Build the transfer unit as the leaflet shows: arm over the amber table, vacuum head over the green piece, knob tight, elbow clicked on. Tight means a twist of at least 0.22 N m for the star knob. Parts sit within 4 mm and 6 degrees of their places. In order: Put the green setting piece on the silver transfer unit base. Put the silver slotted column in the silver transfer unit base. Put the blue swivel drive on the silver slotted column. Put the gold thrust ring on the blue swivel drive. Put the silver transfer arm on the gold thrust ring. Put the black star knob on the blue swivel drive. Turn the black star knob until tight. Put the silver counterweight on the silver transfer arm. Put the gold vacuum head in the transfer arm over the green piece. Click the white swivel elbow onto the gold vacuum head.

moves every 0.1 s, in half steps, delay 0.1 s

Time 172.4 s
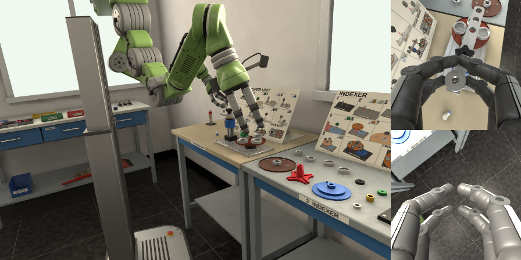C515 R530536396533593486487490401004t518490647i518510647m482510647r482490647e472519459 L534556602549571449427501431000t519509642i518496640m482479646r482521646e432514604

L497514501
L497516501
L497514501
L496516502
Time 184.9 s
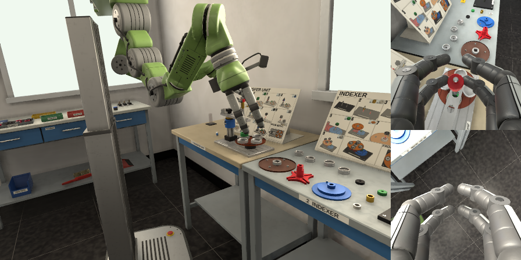C515 R530536396533593486487490401004t518490647i518510647m482510647r482490647e472519459 L553545563557556440428501431016t519516647i518484646m482482647r482518647e440514599

L497506501499500502500m500521491r500479491
L496514502498500503500
L496516502m500522491r500478491
L498514503499500502500
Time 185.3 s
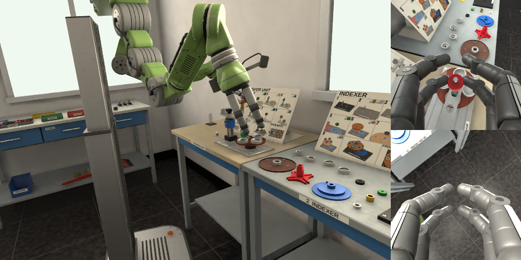C515 R530536396533593486487490401004t518490647i518510647m482510647r482490647e472519459 L553547563556557440428499431016t519516647i518484646m482482647r482518647e440514599

L497516501
L497516501
L497512501m500523490r500477491
hold
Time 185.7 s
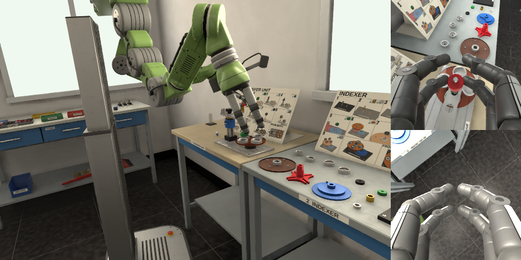C515 R530536396533593486487490401004t518490647i518510647m482510647r482490647e472519459 L553550563556557440427498431016t519516647i518484646m482482647r482518647e441515600

hold
Lr500477490
Lm500524490
Lr500476490
L496496502m500524489
hold
Lm500525489
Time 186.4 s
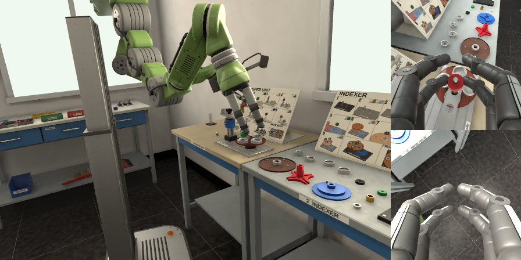C515 R530536396533593486487490401004t518490647i518510647m482510647r482490647e472519459 L553550563556557440428498431016t519516647i518484646m482482647r482517647e441515600

Lr500476489
Lr500475489
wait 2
L496498502498500503500m500526489
L496506502m500526488
L499520502r500474488
L497532501
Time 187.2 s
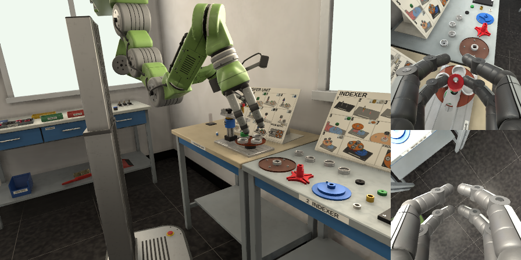C515 R530536396533593486487490401004t518490647i518510647m482510647r482490647e472519459 L553551563555557439428497431016t519516647i518484646m482483647r482517647e441515600

L497532501
L496532502m500527488
L498530503
L496528502
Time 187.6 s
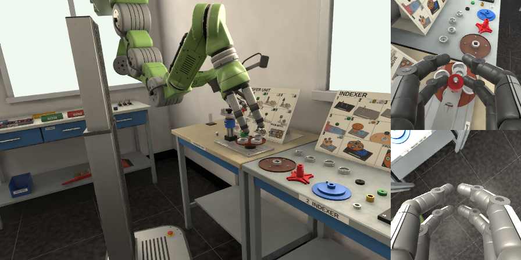C515 R530536396533593486487490401004t518490647i518510647m482510647r482490647e472519459 L553557563555557439427497431016t519516647i518484646m482483647r482517647e441517600

L497524501m500527487r500473488
L497524501
L499520502m500528487
L496514502r500473487
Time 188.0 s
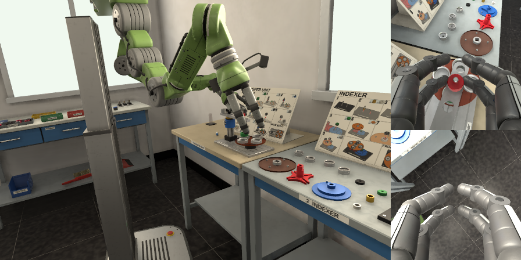C515 R530536396533593486487490401004t518490647i518510647m482510647r482490647e472519459 L553563563555557439427497431016t519516647i518484646m482483647r482517647e442518600

hold
Lr500472487
hold
hold
L502500504m500529486
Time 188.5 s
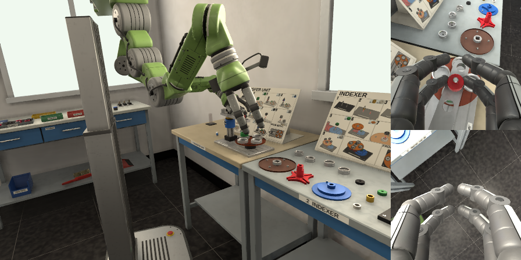C515 R530536396533593486487490401004t518490647i518510647m482510647r482490647e472519459 L553565563555557439428497431016t519516647i518484646m482483647r482517647e442519600

L506500506
hold
L498498503r500471486
Lm500529486
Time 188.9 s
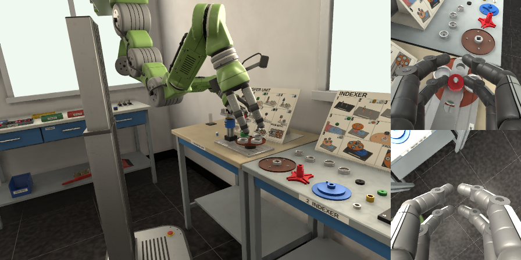C515 R530536396533593486487490401004t518490647i518510647m482510647r482490647e472519459 L554565564555557439428497431016t519516647i518484646m482483647r482517647e443519600

hold
Lm500530486
hold
Lt500503500i500497500m500527486r500473487
Lt500509500i500492500m500521488r500479488
Lt500513500i500487500m500515490r500486490
Lm500512491r500488491
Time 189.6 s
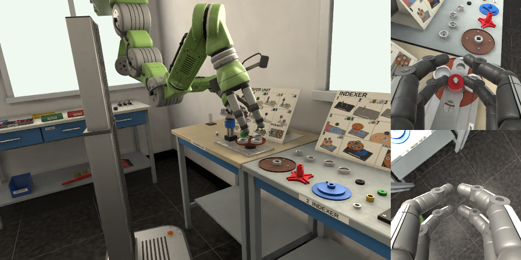C515 R530536396533593486487490401004t518490647i518510647m482510647r482490647e472519459 L554565564555557439428497431026t519522647i518479647m482483646r482518646e443519600

Lm500510493r500489493
Lm500508495r500491495
Lm500506497r500493497
Lm500504498r500495498
Lm500502500r500497500
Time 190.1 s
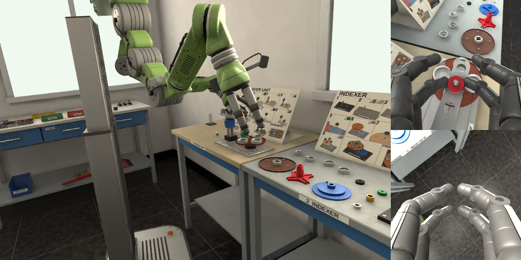C515 R530536396533593486487490401004t518490647i518510647m482510647r482490647e472519459 L554565564555557439428497431043t519529647i518471647m482482643r482519643e443519600

Lm500500501r500499501
Lm500498501r500501501
Lm500496501r500502501
Lm500494502r500503502
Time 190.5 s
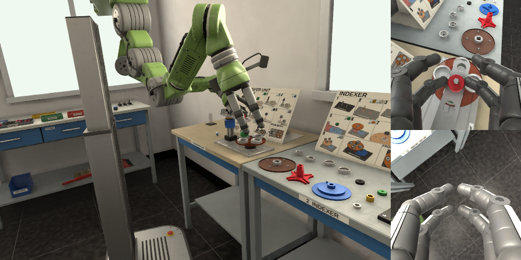C515 R530536396533593486487490401004t518490647i518510647m482510647r482490647e472519459 L554565564555557439428497431043t519529647i518471647m482480644r482520644e443519600

Lm500492502r500504502
Lm500493502r500506502
Lr500506501
hold
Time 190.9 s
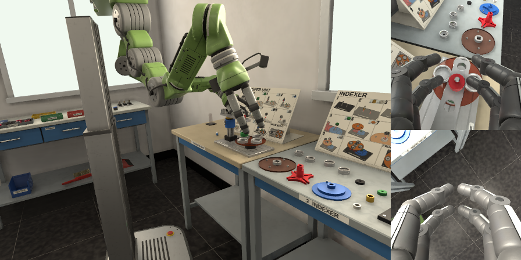C515 R530536396533593486487490401004t518490647i518510647m482510647r482490647e472519459 L554565564555557439428497431043t519529647i518471647m482472646r482526646e443519600

hold
Lm500499500
Lr500501500
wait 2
L496472502t500499500i500502500m500501500r500498500
L492446509499502502500t500494498i500508498m500508498r500492498
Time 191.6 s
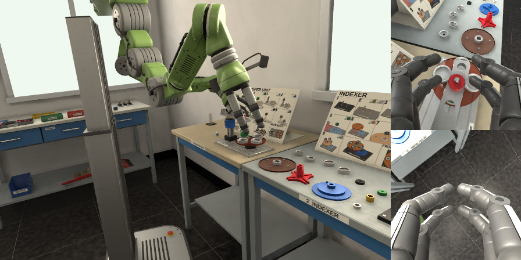C515 R530536396533593486487490401004t518490647i518510647m482510647r482490647e472519459 L554565564555557439428497431043t519529647i518471647m482471646r482529647e443519600

L480430535504510505500t500498500i500502500m500502500r500498500
L465434563509522508500t500497499i500504499m500504499r500496499
L453456586519538512500t500492498i500511497m500511497r500489497
L445484598525550516500t500499500i500502500m500502500r500498500
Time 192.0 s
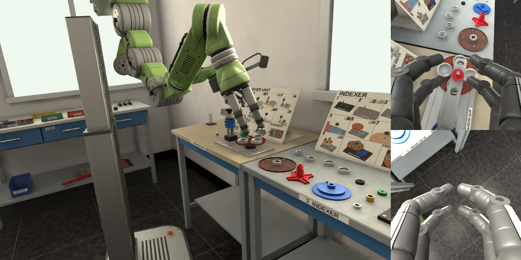C515 R529536396533593486487490401004t518490647i518510647m482510647r482490647e472519459 L549552572547562437421497438033t519525646i518476646m482475645r482524646e442515602

L444500604530554516500t500503502i500496502m500496502r500504502
L443508606531556515500i500493502
L441510605533556511500t500502501m500496501r500504501
L441510602535556508500
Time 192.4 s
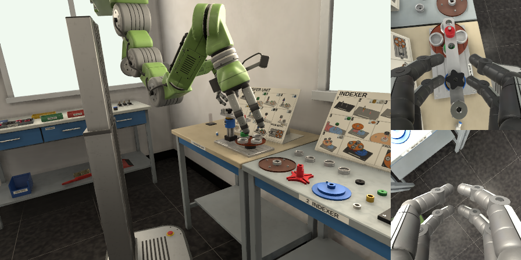C515 R530536396533593486487490401004t518490647i518510647m482510647r482490647e472519459 L537553593517578439404498471035t519526647i518475646m482475647r482525647e451507608

L439516601536556503500
L441524598537556502500
L446546589536556499500
L455568576535552496500
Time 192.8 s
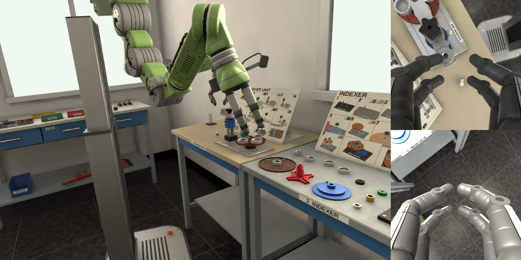C515 R529536396533593486487490401004t518490647i518510647m482510647r482490647e472519459 L526557614497591458400500509036t519526647i518474646m482474647r482526647e456503613

L467594552528544496500
L479608529521532497500
L490610512512518496500
L494600506
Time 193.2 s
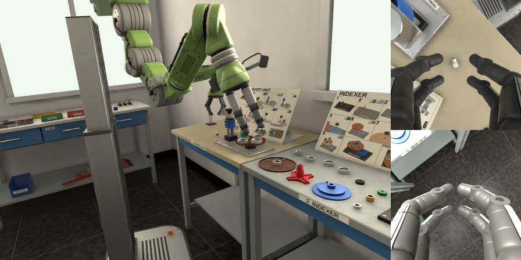C515 R530536396533593486487490401004t518490647i518510647m482510647r482490647e472518459 L520580623490597476407499536036t519526647i518474646m482474647r482526647e454515612

L496578502
L497554501503500499500
L497528501
hold
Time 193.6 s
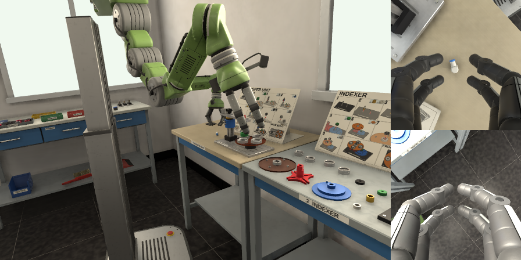C515 R530536396533593486487490401004t518490647i518510647m482510647r482490647e472518459 L520591624490597477407499537036t519526647i518474646m482474647r482526647e454519612

hold
hold
L498522499499506497500
L498544496499510497500
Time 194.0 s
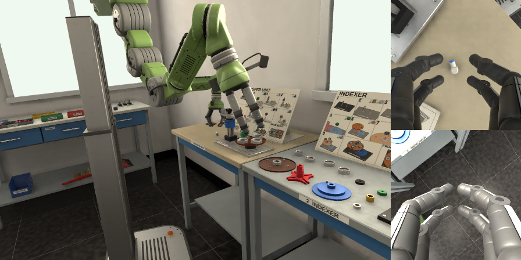C515 R530536396533593486487490401004t518490647i518510647m482510647r482490647e472518459 L520593623490597477407500538036t519526647i518474646m482474647r482526647e454520612

L498554496499508497500
Re500498500 L499548497501506498500e506520499
L498538499
L497526501
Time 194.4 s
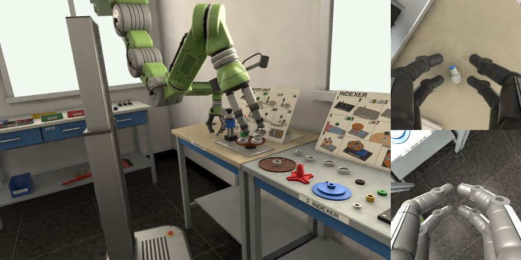C515 R530536396533593486487490401004t518490647i518510647m482510647r482490647e472518459 L520603623489597478409500542036t519526647i518474646m482474647r482526647e455523612

hold
hold
hold
L497500501
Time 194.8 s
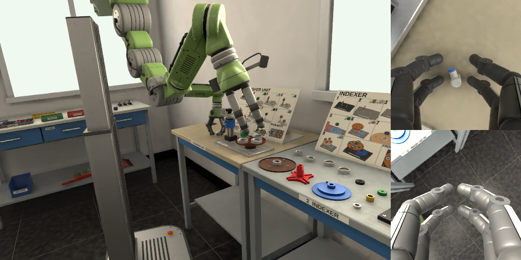C515 R530536396533593486487490401004t518490647i518510647m482510647r482490647e472518459 L520605623490597478409500542036t519526647i518474646m482474647r482526647e456524612

Lt500496500i500502500m500503500r500497500
Lt500491500i500508500m500508500r500491500
Lt500488500i500512500m500512500r500488500
Lt500494500m500510500r500495500
Lt500496500i500505500m500505500r500494500
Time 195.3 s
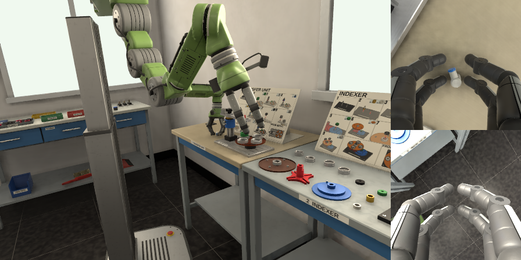C515 R530536396533593486487490401004t518490647i518510647m482510647r482490647e472518459 L520605623490597478409500542017t519516647i518483647m482483647r482517647e456524612

Lt500497499i500502499m500502499r500497499
Lt500493497i500506497m500506497r500491497
L499496502t500499500i500501501m500502500r500498500
L499490502i500500501r500498500
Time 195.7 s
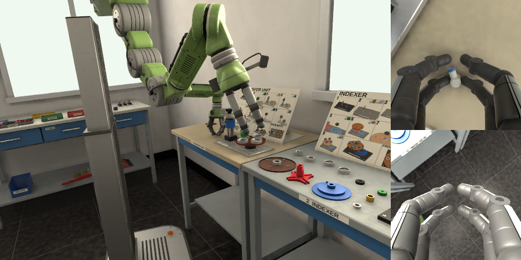C515 R530536396533593486487490401004t518490647i518510647m482510647r482490647e472518459 L520605623490597478409500542009t519512646i518487645m482485646r482514646e456524612

L497476501m500502500
L497460501
L497446501m500504499r500497499
L497442501
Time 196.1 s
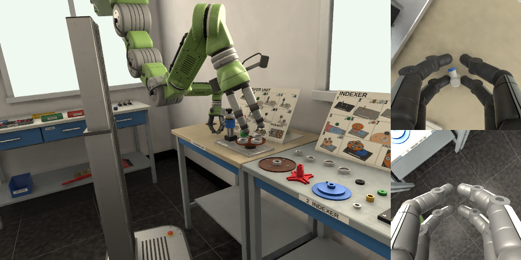C515 R530536396533593486487490401004t518490647i518510647m482510647r482490647e472518459 L520601623490597478409500542009t519512647i518487646m482485647r482515647e455523612

L497458501r500496499
Lm500504499
hold
Lm500505499r500496499
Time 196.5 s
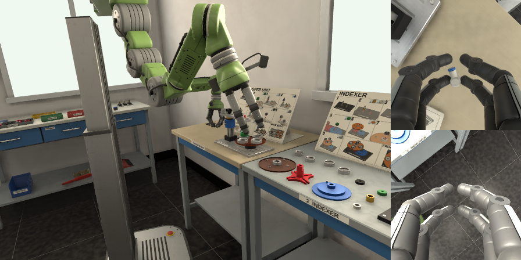C515 R529536396533593486487490401004t518490647i518510647m482510647r482490647e472518459 L520592623490597478409500542009t519513647i518487646m482485647r482514647e454521611

L499500502r500495499
hold
Lm500505498r500495498
Lr500495498
L497482501r500494498
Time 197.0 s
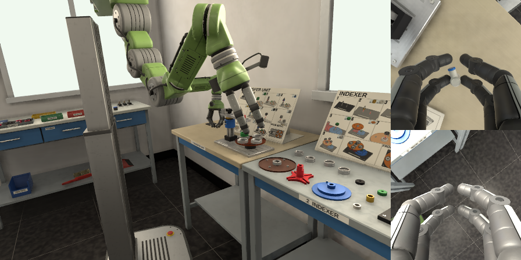C515 R530536396533593486487490401004t518490647i518510647m482510647r482490647e472518459 L520593623490597478409500542009t519513647i518487646m482486647r482514647e454521611

L499452502498502499500m500506498
L499420502498520499500r500494498
L499394502500546500500
L498380499499568502500m500506497
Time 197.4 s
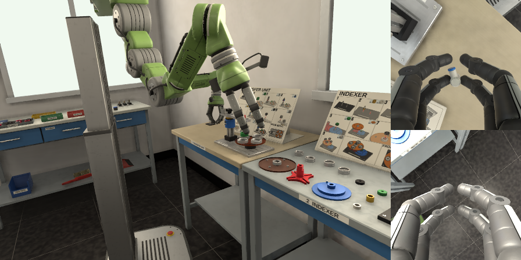C515 R530536396533593486487490401004t518490647i518510647m482510647r482490647e472518459 L520581623489597479413501550009t519513647i518487646m482486647r482514647e454516611

L500374500499578502500r500493497
Re500502500 L503374499500580504500e534404495
Re501504498 L505372496500580504500m500507498e531384491
Re501504498 L513376480498580503500e531388484
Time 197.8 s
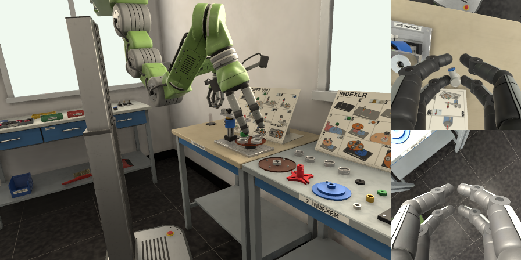C515 R530536396533593486487490401004t518490647i518510647m482510647r482490647e472519459 L520559622480597486445501584009t519513647i518487646m482486647r482514647e458505610

Re501504498 L522392457498578503500e535406475
Re501504498 L538414432499580502500m500508497e544424464
L552446410499580502500e553448453
L562474397498578503500
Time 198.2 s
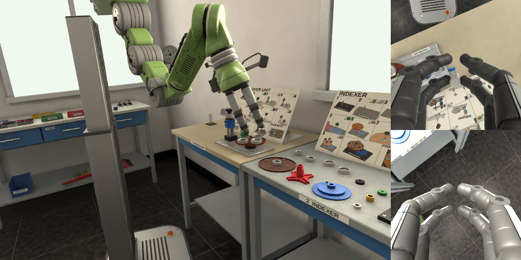C515 R529536396533593486487490401004t518490647i518510647m482510647r482490647e472519458 L526536612475597501505501600009t519513647i518487646m482486647r482514647e467483603

L564490394499578502500m500508497r500493497
L563498393497578501500
L561502392496578500500
L558514397496578500500m500509497r500492497e549514437
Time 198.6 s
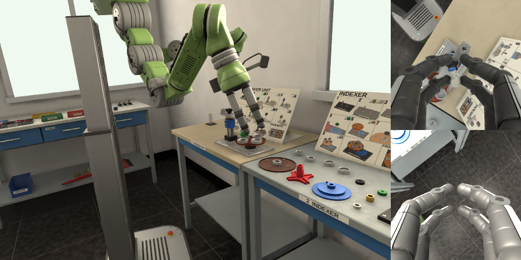C515 R530536396533593486487490401004t518490647i518510647m482510647r482490647e472519459 L538534593475596513551502586009t519513647i518487646m482486647r482514646e477483593

Re502502497 L556536403497578498500e539520437
Re502498497 L544562422495576497500e526546448
Re501494498 L530584448495572497500r500492498e505574465
Re498490503 L514590474498558496500e491582480
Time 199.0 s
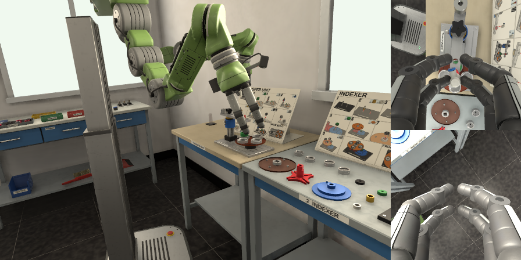C515 R530536396533593486487490401004t518490647i518510647m482510647r482490647e472519458 L550543572484596522591505541009t519513647i518487646m482486647r482514646e486491579

L503574492498536496500e488560493
L497546501498518496500r500491497
L495524504
hold
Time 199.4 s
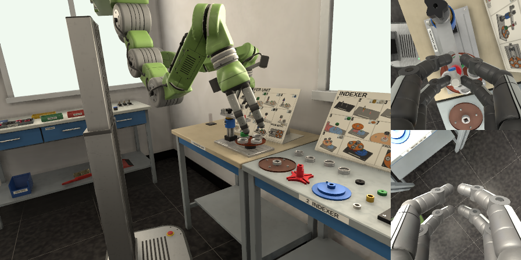C515 R530536396533593486487490401004t518490647i518510647m482510647r482490647e472519459 L552556569490597524598505518009t519513647i518487646m482486647r482514647e484498578

hold
Lm500509496r500490496
hold
hold
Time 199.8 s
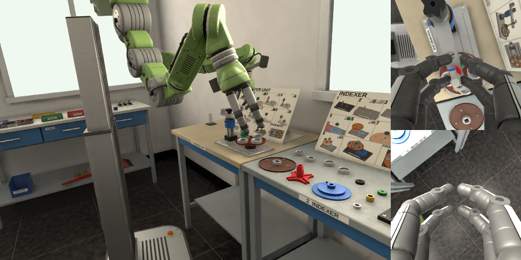C515 R530536396533593486487490401004t518490647i518510647m482510647r482490647e472519459 L552557569491597524598504518009t519513647i518487646m482486647r482514647e484499578

hold
R493500500499500502500 Lm500510497
R489506495497502505500
R485512490494502510500
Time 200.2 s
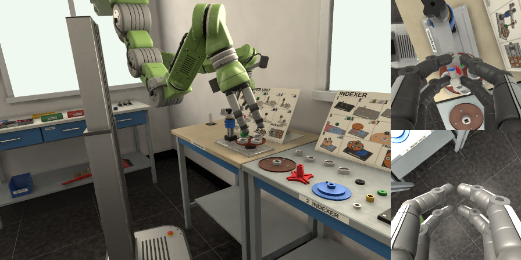C515 R529536396532594486487489401004t518490647i518510647m482510647r482490647e472519459 L552557569491597524598504518009t519513647i518487646m482486647r482514647e484499578

R480518487489504514500 Lm500510496r500490496
R472522485486504519500
R465524480483504523500
R457524478482504529500
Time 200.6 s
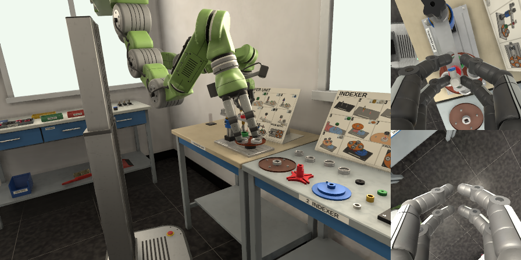C515 R524541392521595478486480403004t518490647i518510647m482510647r482490647e472520460 L552557569491597524598504518009t519513647i518487646m482486647r482514647e484499578

R449526475478504536500 Lm500511496
R443522474476504539500 Lr500489496
R438516475472504544500
R431506475469502549500
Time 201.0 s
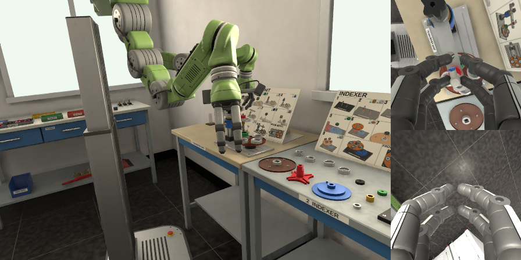C515 R514546386497593463491463408004t518490647i518510647m482510647r482490647e473522464 L552557569491597524598504518009t519513647i518487646m482486647r482514647e484499578

R428496476468500555500
R427482478466500561500
R428466483463498566500
R435448490463496571500
